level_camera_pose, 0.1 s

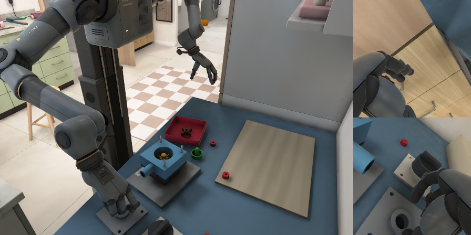R -146 542 392, 0 100 1, 76 1 -65, 25, tips 18 18 108, 27 75 109, 6 44 74, -13 40 66. L 137 533 1153, 0 100 0, -90 1 44, 96, tips 17 13 122, 29 -106 123, 6 -107 125, -18 -107 121. Camera 580, 0 56 83, 100 -1 0
R464635348500600501576501435025t500500500i500500500m500500500r500500500 L534633538500600500410501544096t500500500i500500500m500500500r500500500

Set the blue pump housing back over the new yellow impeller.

R464636348500600501576501435030t500497500i501503500m500500501r500500501
